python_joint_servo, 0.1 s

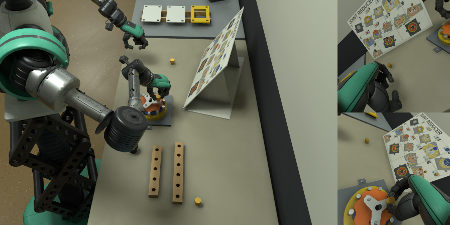R joints 64 44 -93 120 26 -65 70, 409 -44 83, 2 0 -100, 95 33 2, 13, tips 15 32 124, 24 60 125, 6 59 125, -10 42 57, -22 41 51. L joints 86 83 -113 127 43 -37 45, 395 258 100, 1 0 -100, -94 34 -1, 11, tips 17 -28 106, 17 -66 108, 6 -44 74, -10 -40 66, -21 -39 59. Torso joints 362. Base. Camera 141 -1041 1051, 21 67 -72, 95 -30 0
right.servo_j([1.120, 0.769, -1.618, 2.092, 0.451, -1.132, 1.227])
right.gripper.move(0.013)
right.move_thumb(0.015, 0.032, 0.124)
right.move_index(0.024, 0.060, 0.125)
right.move_middle(0.006, 0.059, 0.125)
right.move_ring(-0.010, 0.042, 0.057)
right.move_little(-0.022, 0.041, 0.051)
left.servo_j([1.502, 1.456, -1.981, 2.209, 0.759, -0.639, 0.790])
left.gripper.move(0.011)
left.move_thumb(0.017, -0.028, 0.106)
left.move_index(0.017, -0.066, 0.108)
left.move_middle(0.006, -0.044, 0.074)
left.move_ring(-0.010, -0.040, 0.066)
left.move_little(-0.021, -0.039, 0.059)
torso.move(0.362)
base.move(0.000, 0.000, 0.000)

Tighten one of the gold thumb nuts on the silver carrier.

right.servo_j([1.033, 0.600, -1.551, 2.041, 0.343, -1.548, 1.617])
right.gripper.move(0.000)
right.move_thumb(0.017, 0.047, 0.119)
right.move_index(0.023, 0.056, 0.123)
right.move_middle(0.006, 0.052, 0.122)
right.move_ring(-0.011, 0.042, 0.056)
right.move_little(-0.021, 0.041, 0.052)
left.servo_j([1.501, 1.455, -1.981, 2.207, 0.758, -0.637, 0.790])
left.move_thumb(0.018, -0.028, 0.106)
left.move_index(0.018, -0.066, 0.107)
